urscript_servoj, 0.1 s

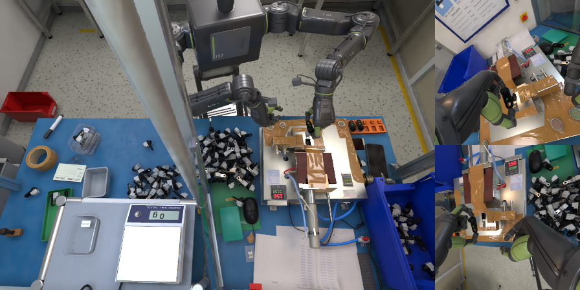R joints 83 19 -64 101 83 -83 134, 438 98 226, -24 84 -49, 58 -28 -76, 6, tips 15 32 125, 15 61 125, 6 44 74, -10 41 66, -22 39 60. L joints 104 56 -92 112 74 -69 53, 510 200 193, 1 -7 -100, -99 14 -2, 34, tips 15 -13 112, 15 -79 110, 6 -44 64, -10 -42 58, -22 -41 52. Torso joints 446. Base. Camera 858 -214 1014, -41 7 -91, 24 97 -3
servoj([1.4453, 0.3238, -1.1117, 1.7644, 1.4532, -1.4541, 2.3365]) # right
rq_move(240) # right
set_thumb([0.015, 0.032, 0.125]) # right
set_index([0.015, 0.061, 0.125]) # right
set_middle([0.006, 0.044, 0.074]) # right
set_ring([-0.010, 0.041, 0.066]) # right
set_little([-0.022, 0.039, 0.060]) # right
servoj([1.8192, 0.9852, -1.6036, 1.9571, 1.2926, -1.1998, 0.9313]) # left
rq_move(166) # left
set_thumb([0.015, -0.013, 0.112]) # left
set_index([0.015, -0.079, 0.110]) # left
set_middle([0.006, -0.044, 0.064]) # left
set_ring([-0.010, -0.042, 0.058]) # left
set_little([-0.022, -0.041, 0.052]) # left
set_torso([0.446])
set_base([0.000, 0.000, 0.0000])

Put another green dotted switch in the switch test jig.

servoj([1.4295, 0.3638, -1.1512, 1.8503, 1.3702, -1.3818, 2.2603]) # right
rq_move(241) # right
set_index([0.015, 0.062, 0.125]) # right
set_ring([-0.010, 0.040, 0.065]) # right
set_little([-0.021, 0.039, 0.060]) # right
servoj([1.8044, 0.9616, -1.6534, 1.8747, 1.3191, -1.1504, 0.7704]) # left
rq_move(206) # left
set_thumb([0.015, -0.017, 0.111]) # left
set_index([0.016, -0.075, 0.109]) # left
set_ring([-0.010, -0.041, 0.058]) # left
set_little([-0.021, -0.041, 0.052]) # left
set_torso([0.445])
set_base([0.000, 0.000, 0.0002])
